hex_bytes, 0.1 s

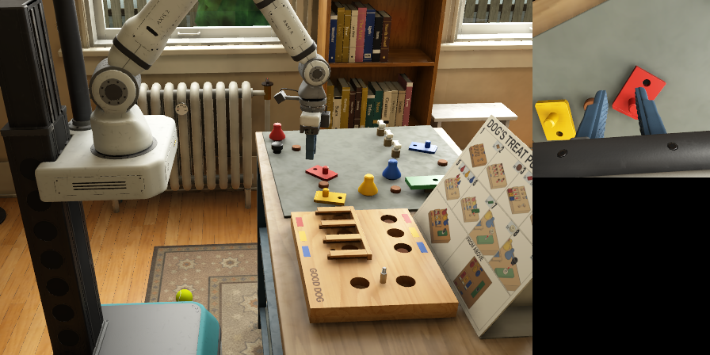R 119 669 1479, 0 100 -1, 20 1 98, 30. Base. Camera 751, 0 45 89, 100 0 0

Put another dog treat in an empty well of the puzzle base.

8439238067F57FB6DCBB3800800800
